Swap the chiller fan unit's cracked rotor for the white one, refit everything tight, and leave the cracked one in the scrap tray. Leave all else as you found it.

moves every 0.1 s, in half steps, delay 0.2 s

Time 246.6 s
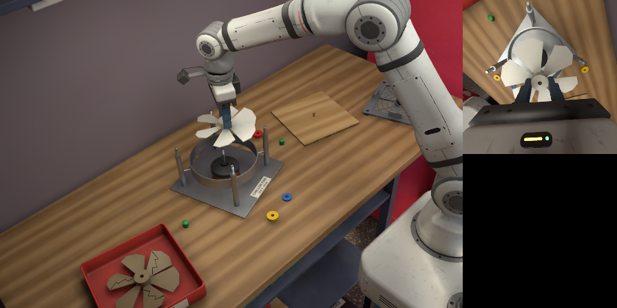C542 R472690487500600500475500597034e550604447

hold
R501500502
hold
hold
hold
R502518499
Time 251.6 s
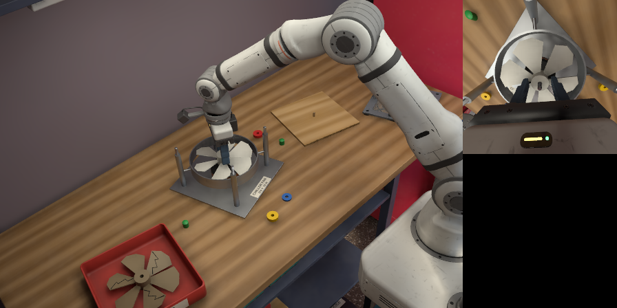C542 R470716486500600500475500597046e542610451

R511412494
R522406485
R547418472
R571442456
R589470447
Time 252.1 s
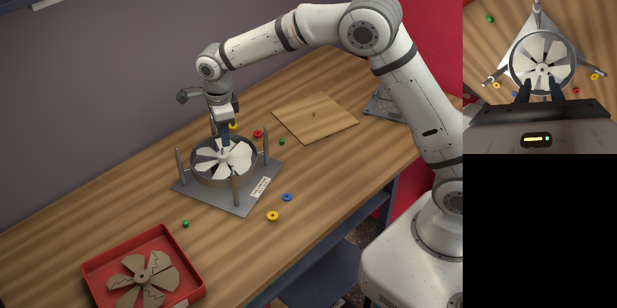C542 R477695482500600500475500597036e552602445

R594490443
R596504443
R594510443
R586532449
R573558456
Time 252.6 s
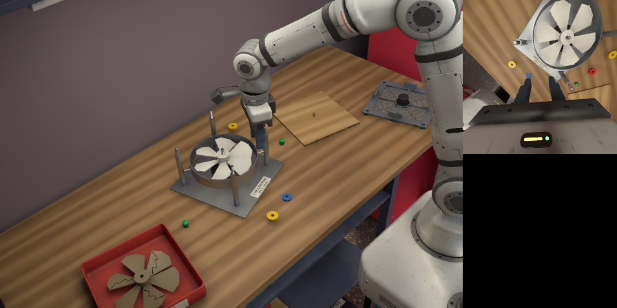C542 R499694469500600500475500597036e573591434

R549584471
R526598484
R511602494
R504594499
R501574502
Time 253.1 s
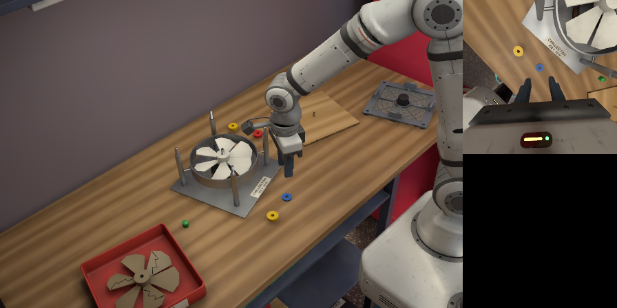C542 R511717462500600500475500597036e571592435

R500554500
R500532500
R500514500
hold
R500500500
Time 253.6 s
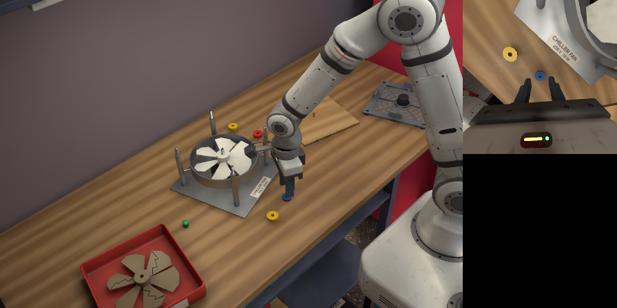C542 R511728462500600500475500597036e563595439

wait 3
R500514500
R500530500
R500534500
R500528500
R500518500
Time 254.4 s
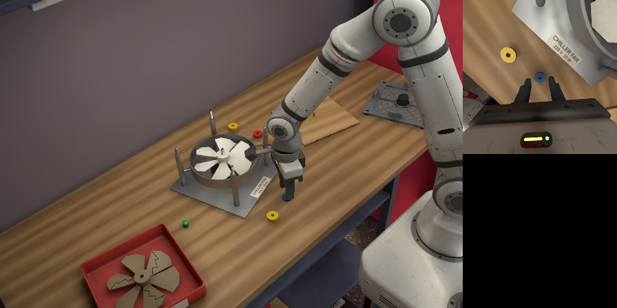C542 R511732462500600500475500597036e559597441

R500510500
hold
hold
R500500500500500500481
hold
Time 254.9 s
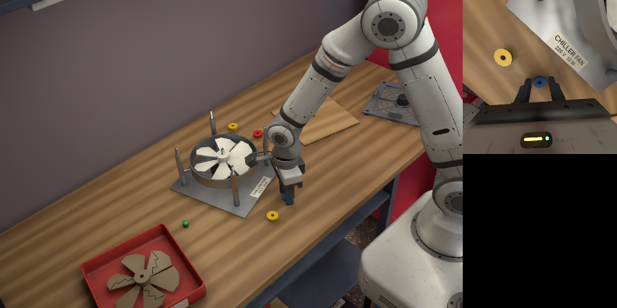C542 R511735462500600500475500597036e557599442

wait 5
R500500500500500500490
hold
hold
hold
hold
R500474500
R500444500
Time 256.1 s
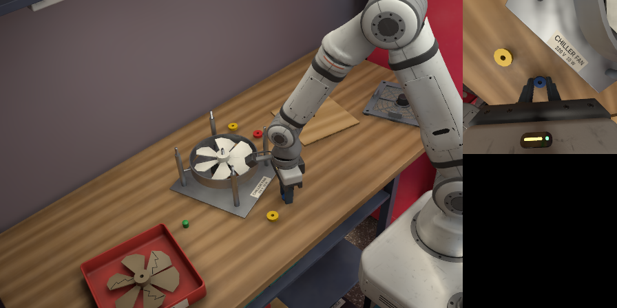C542 R511735462500600500475500597025e557599442

R502416499
R502402499
R500394500
R496394501
R483400511
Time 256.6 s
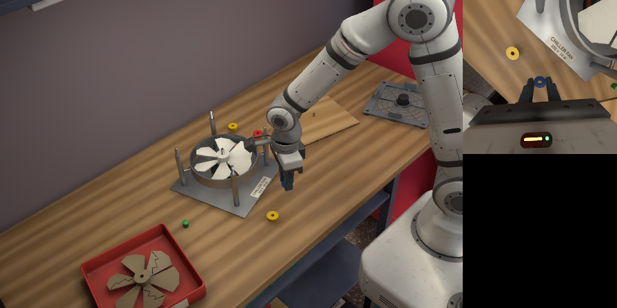C542 R511717462500600500475500597025e572591434

R463410522
R440432535
R422456544
R413480552
R410494555
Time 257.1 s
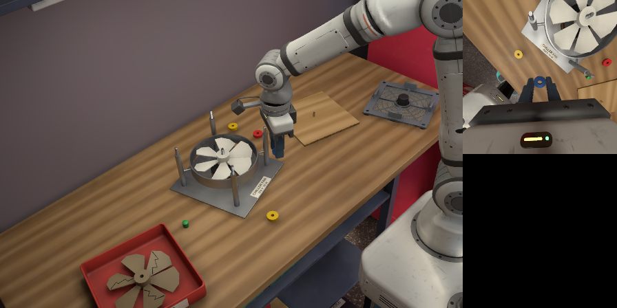C542 R499694469500600500475500597025e573591434

R410500555
R411502553
R419506547
R434510540
R457522527
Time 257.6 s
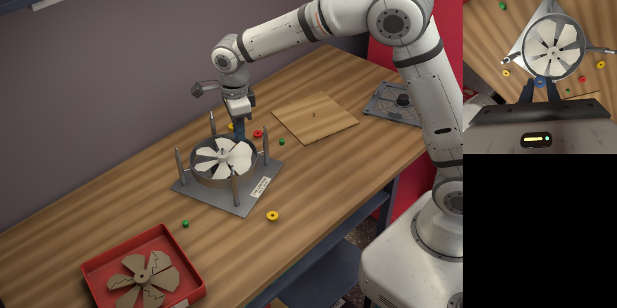C542 R478693481501600500475500597025e554601445

R478530515
R491524505
R498512501
hold
hold
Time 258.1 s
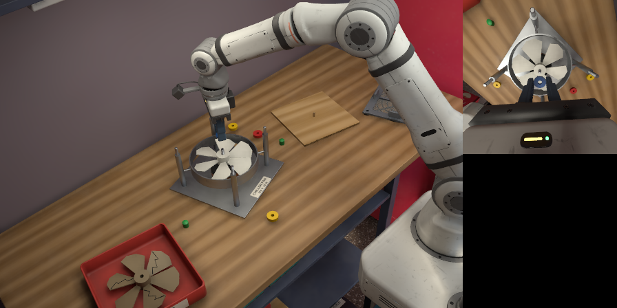C542 R470698486500600500475500597025e547606448

hold
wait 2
R500524500
R499544498
R499548498
R500534500
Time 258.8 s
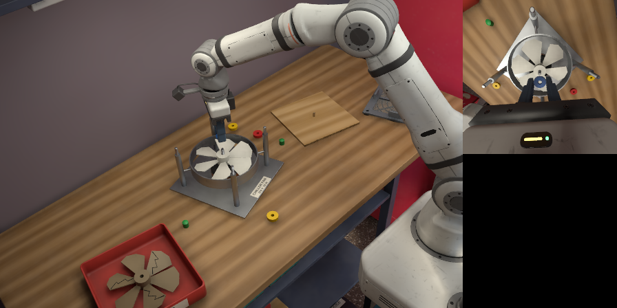C542 R470703486500600500475500597025e546607449

R500518500
R500506500
hold
hold
R500502500
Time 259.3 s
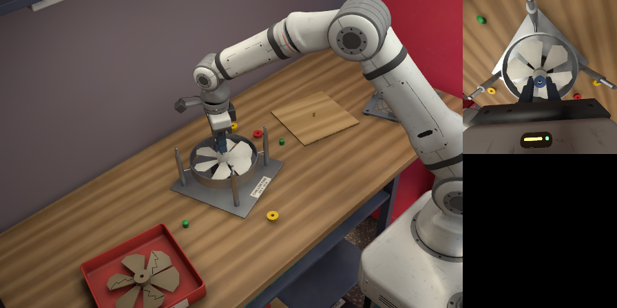C542 R470708486500600500475500597025e544608449

R500506500
R500510500
R500512500
R500512500
R500510500
R502510499
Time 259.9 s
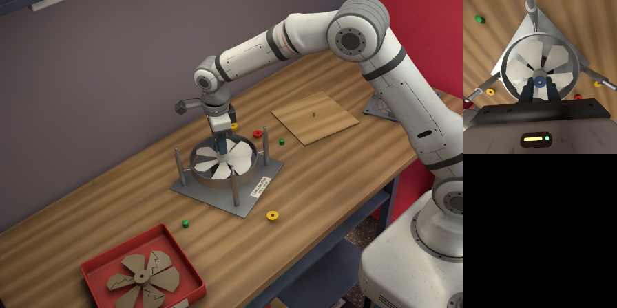C542 R470710486500600500475500597025e544609450

R502510499
R500510500
R500510500
R500508500
R500504500
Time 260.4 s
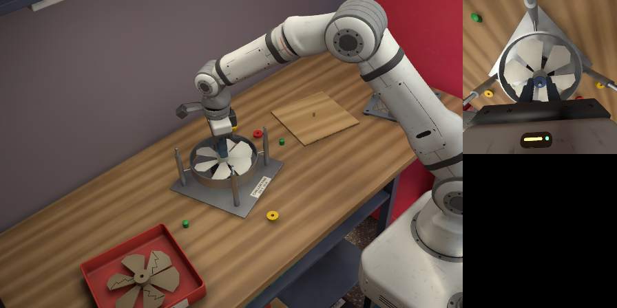C542 R470713486500600500475500597025e543610450

hold
hold
R500502500500500500510
R500502500500500500509
hold
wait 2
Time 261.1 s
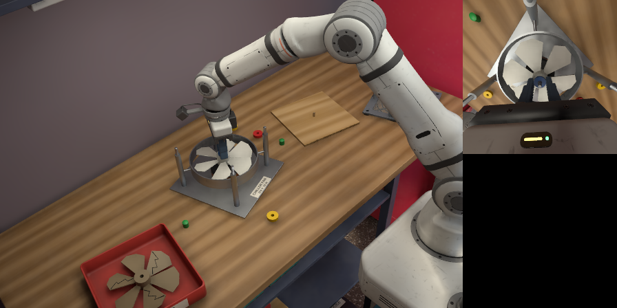C542 R470713486500600500475500597031e543610450

hold
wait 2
R502474499500504500509
R503444501500512500500
R509416514501522502500
R518412530500532500500
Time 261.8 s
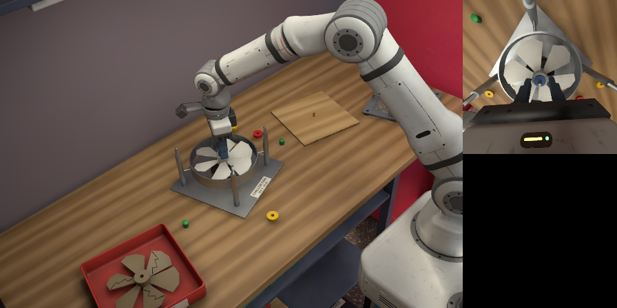C542 R470706486500600500481500598043e545608449

R531428555500536500500
R545454575500538500500
R554478589500538500500
R556492592500538500500
R554504593500536500500
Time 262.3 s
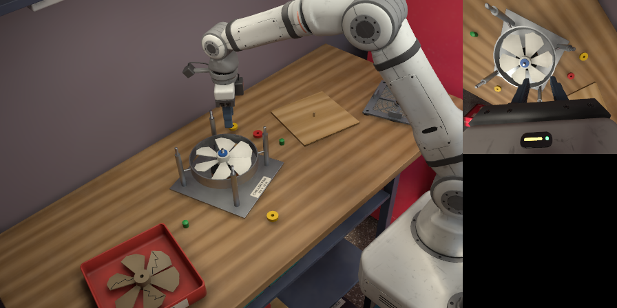C542 R479693501500600500510500599043e553604453

R553514591500536500500
R550534584500538500500
R544556571500538500500
R529582549500536500500
R515596529502536499500
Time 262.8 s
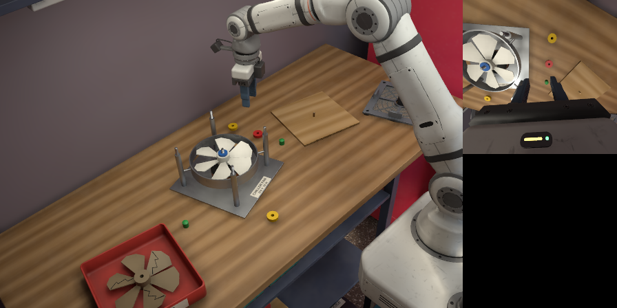C542 R493701525499600500546501589043e555608464

R507596512501534497500
R503586503500530500500
R500570500500524500500
R499552498500518500500
R499530498500512500500
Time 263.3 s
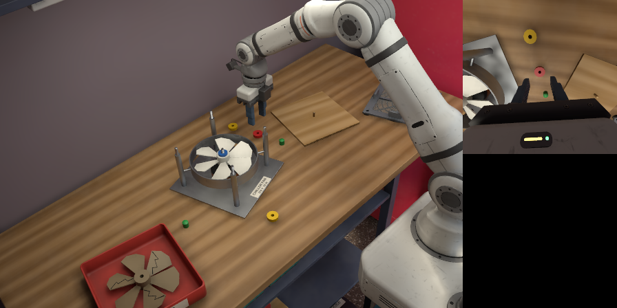C542 R494724527500600500568500573043e551615472

R500514500
hold
hold
hold
hold
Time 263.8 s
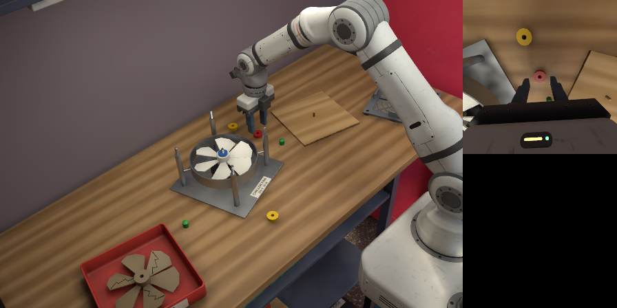C542 R494727527500600500570500571043e549617473

hold
R500516500
R498530501
R499536503
R499528503
R500520500
R500512500
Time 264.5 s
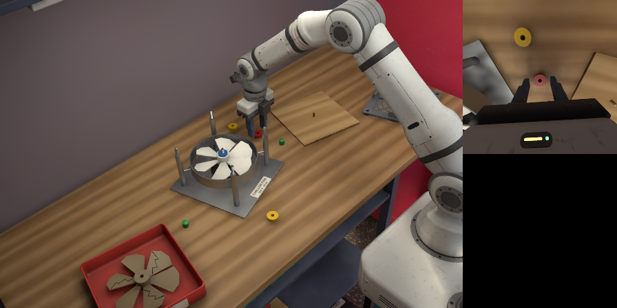C542 R494733528500600500570500571043e547620475

hold
hold
R500498500502500499477
hold
hold
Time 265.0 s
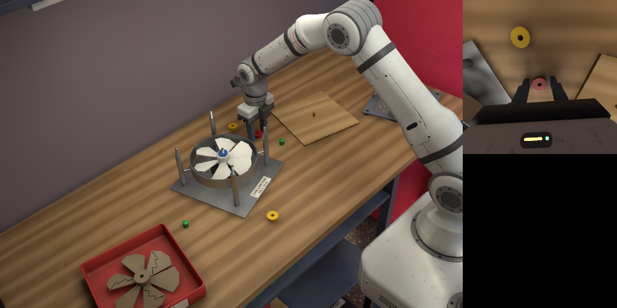C542 R494734528500600500570500571043e547621475

hold
hold
hold
hold
hold
R500474500500490500500
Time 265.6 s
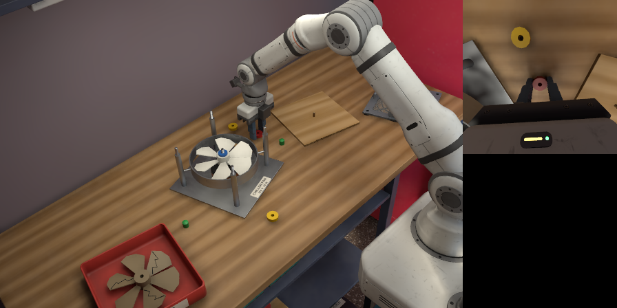C542 R494734528500600501570499571029e547621475

R502446499500476500500
R502420499500444500500
R501410497500414500500
R499406498500398500500
R499406496500394500500
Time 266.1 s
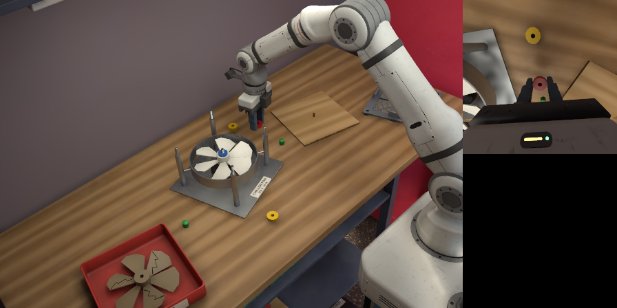C542 R494717528500600501531499595029e551615471

R495408491500394500500
R489412481500394500500
R476424460499394498500
R468440444499392498500
R459462430500392500500
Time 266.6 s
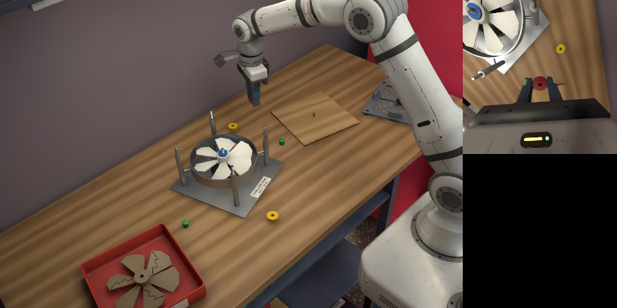C542 R490695522500600500440500580029e555608464

R456480422500394500500
R453492419500394500500
R452498418500394500500
R453500419500394500500
R455500421500396500500
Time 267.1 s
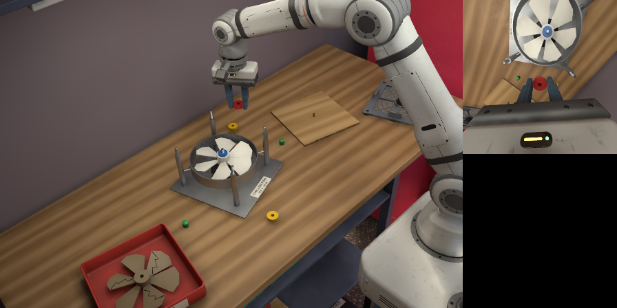C542 R479692501500600500400501496029e553604454

R458504428498406501500
R465510440498420501500
R480522463498438501500
R490528480500452500500
R495522493501470502500
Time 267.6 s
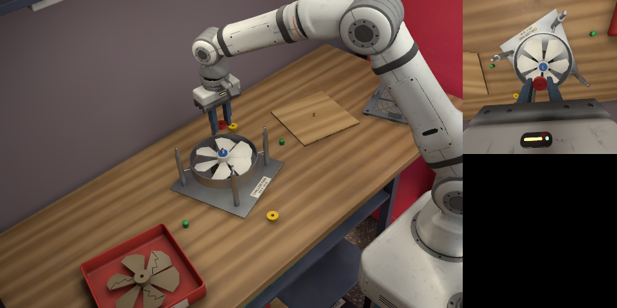C542 R470694487500600500425500433029e549605448

R497512499501486502500
hold
hold
R502500499500500500500
hold
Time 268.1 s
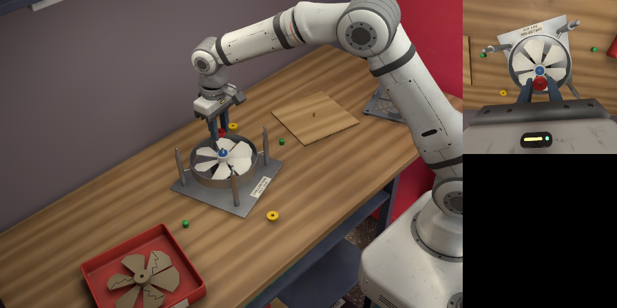C542 R470697486500600500436500424029e548605448

hold
hold
R500522500
R502544499
R502550499
R502536499
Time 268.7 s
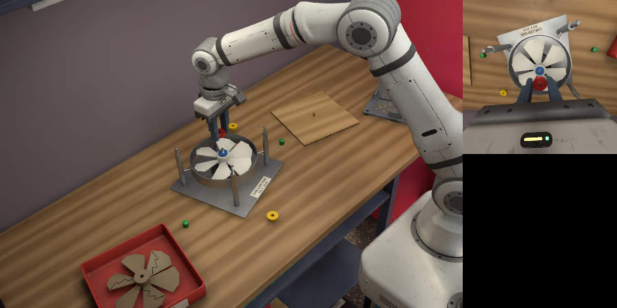C542 R470700486500600500436500423029e547606448

R502520499
hold
hold
hold
hold
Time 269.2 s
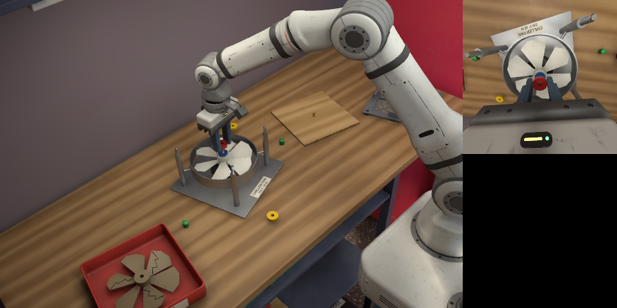C542 R470707486500600500436500423029e545607449

R500500500
R500504500
R500508500
R500510500
R500508500
R502510499
R500512500
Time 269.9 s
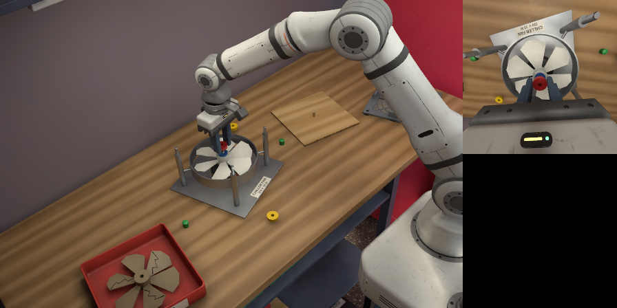C542 R470708486500600500436500423029e545608449

R500510500
R500508500
hold
hold
R500504500500546500500
R500504500500592500500
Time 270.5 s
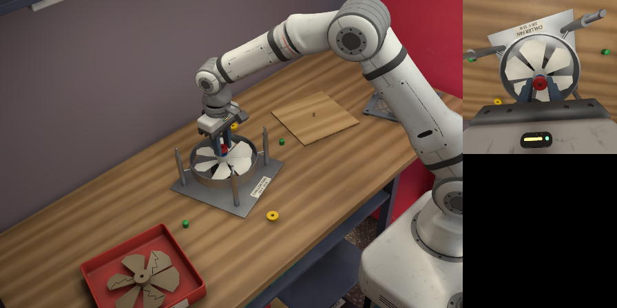C542 R470710486500600500436500423029e544608450

R501504502500614500500
R501504502500616500500
R501504502500616500500
R503504501498616501500
R503504501498618501500
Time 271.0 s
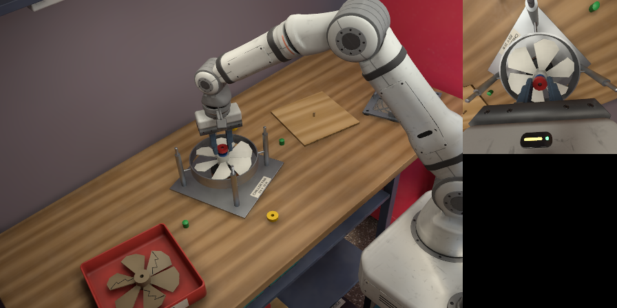C542 R470710486500600501400500495029e544608450

R503504501500618500500
R504504500500616500500
R504504500500616500500
R504504500500618500500
R504504500499618498500
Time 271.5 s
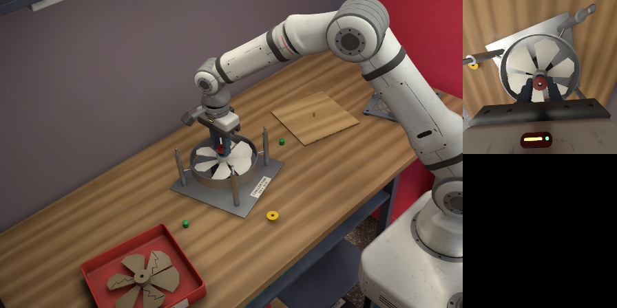C542 R470710486500600500454499589029e544609450

R506504500499616498500
R506504498498616501500
R506504498498616501500
R506504498497618499500
R505504496497618499500
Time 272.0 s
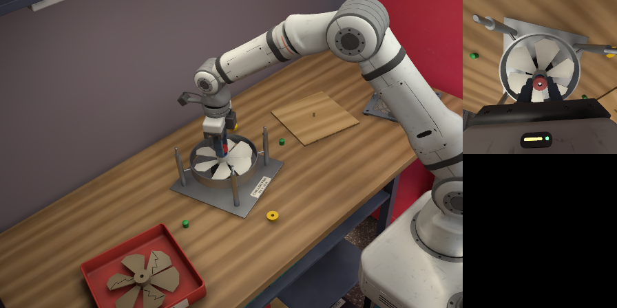C542 R470711486499600501544500590029e544608450

R505504496497616499500
R503504497497616499500
R503504497498618501500
R502504495498618501500
R502504495498616501500
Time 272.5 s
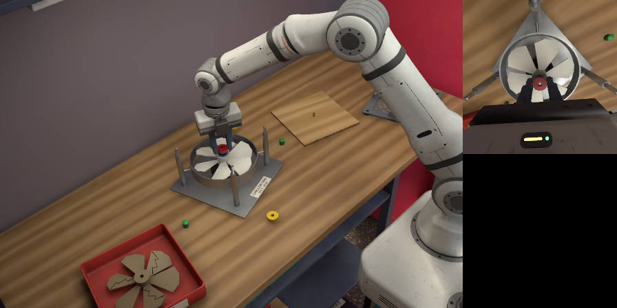C542 R470711486500600501600500508029e544609450

R500504496498616501500
R500504496499616503500
R499504496499616503500
R499504496499618503500
R499504496498618501500
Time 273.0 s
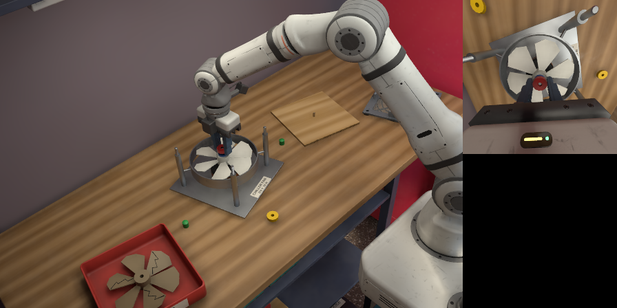C542 R470711486500600501549500413029e544609450

R499504498498610501500
R497504499500570500500
R497504499500528500500
hold
hold
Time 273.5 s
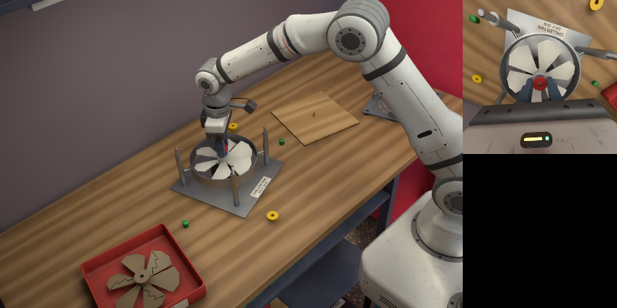C542 R470711486500600500478500402029e544609450

R497502499500500500510
R497498499500494500509
R497498499500454500500
R497498499500412500500
R500500500500390500500
R500500500500386500500
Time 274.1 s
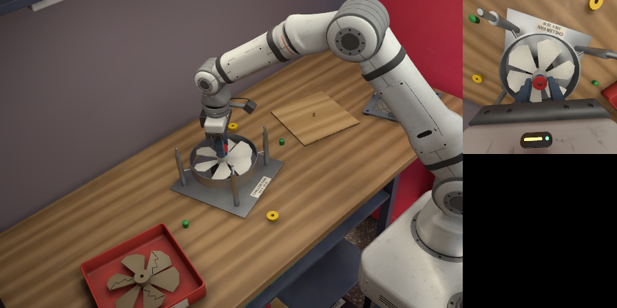C542 R470711486500600500499500400038e544609450

R500500500500386500500
R500500500500386500500
R500500500500384500500
R500500500500384500500
R500500500500386500500
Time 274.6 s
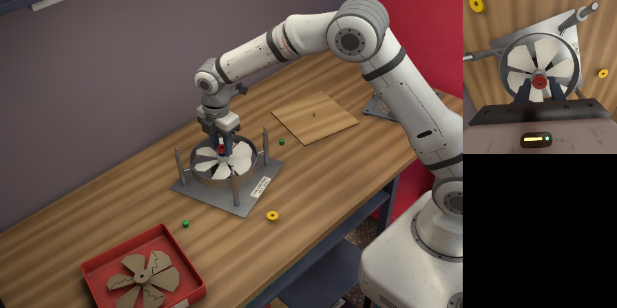C542 R470711486500600501585500447038e544609450

R500498500500386500500
R502498499500386500500
R502500499500384500500
R500500500500384500500
R500500500500386500500
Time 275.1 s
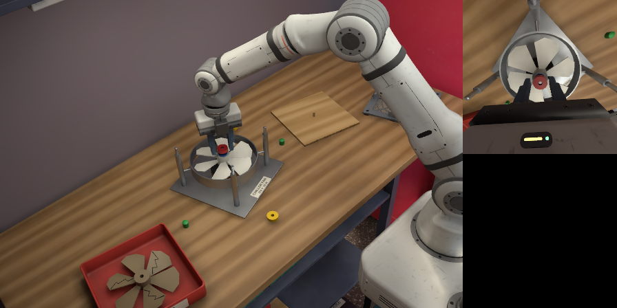C542 R470710486500600500583500555038e544608450

R500500500500386500500
R500500500502386499500
R500500500502384499500
R500500500500384500500
R500500500500386500500
